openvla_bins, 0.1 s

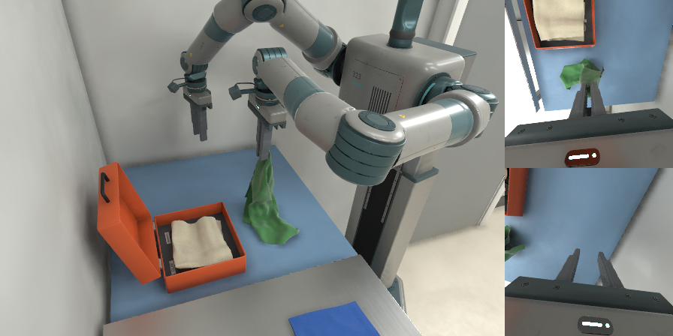R -186 -121 1189, -2 82 57, -54 -49 69, 44. L 28 -40 931, -6 77 64, -41 -60 69, 9. Base. Camera 749, 2 -82 -57

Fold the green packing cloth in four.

128 128 128 128 128 128 87 132 126 118 126 128 128 14 128 128 128
